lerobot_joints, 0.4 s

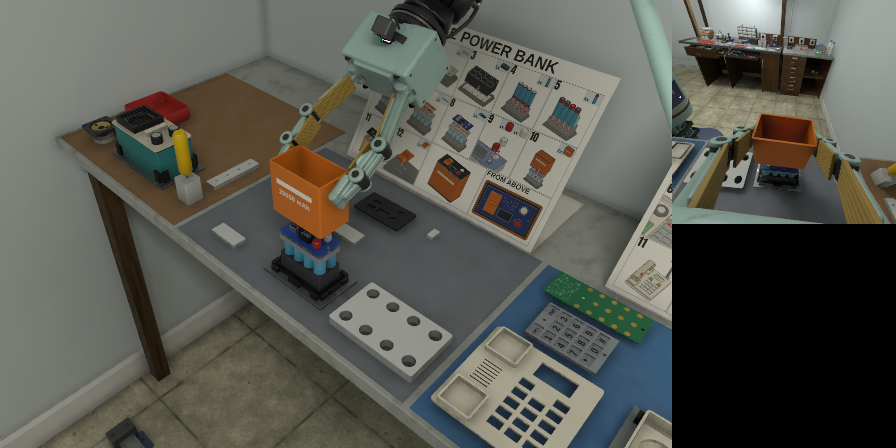R joints 42 55 78 38 91 -145, 729 -346 188, 0 82 -58, 100 -2 -2, 99. Torso joints 150. Camera 261 115 643, 52 -57 -64, -73 -69 1
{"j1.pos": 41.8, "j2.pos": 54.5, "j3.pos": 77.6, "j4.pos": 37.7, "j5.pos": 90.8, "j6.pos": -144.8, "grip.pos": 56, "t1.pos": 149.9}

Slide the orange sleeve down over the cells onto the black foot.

{"j1.pos": 41.7, "j2.pos": 55.8, "j3.pos": 77.7, "j4.pos": 38.0, "j5.pos": 89.7, "j6.pos": -146.9, "grip.pos": 47, "t1.pos": 149.9}
